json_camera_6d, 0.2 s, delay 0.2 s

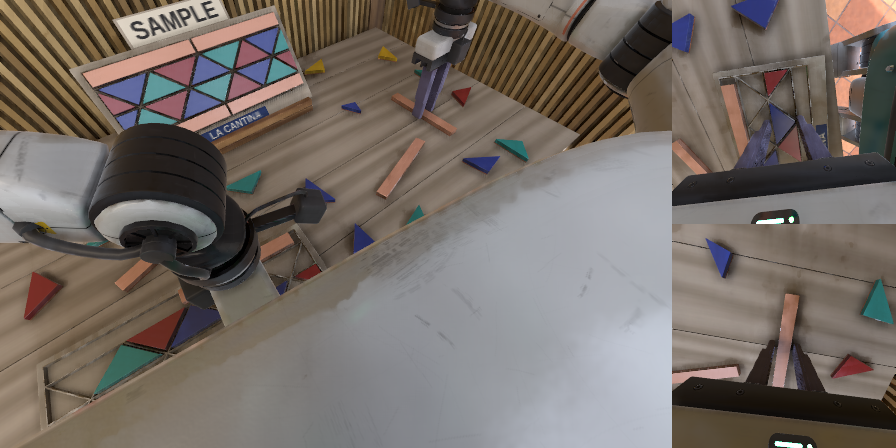R 214 -282 638, 0 52 85, 75 -56 34, 33. L -99 115 377, 0 52 85, 56 71 -43, 49. Base. Camera 1270, 0 -52 -86
{"right": {"position": [0.214, -0.282, 0.638], "rotation": [-0.657, -0.644, 0.392, 0.754, -0.561, 0.341], "gripper": 0.033}, "left": {"position": [-0.099, 0.115, 0.377], "rotation": [0.831, -0.476, 0.287, 0.556, 0.709, -0.433], "gripper": 0.049}, "base": [0.000, 0.000, 0.000]}

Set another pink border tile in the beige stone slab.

{"right": {"position": [0.214, -0.284, 0.635], "rotation": [-0.657, -0.644, 0.392, 0.754, -0.561, 0.341], "gripper": 0.000}, "left": {"position": [-0.099, 0.114, 0.374], "rotation": [0.831, -0.476, 0.287, 0.556, 0.709, -0.433], "gripper": 0.048}, "base": [0.000, 0.000, 0.000]}
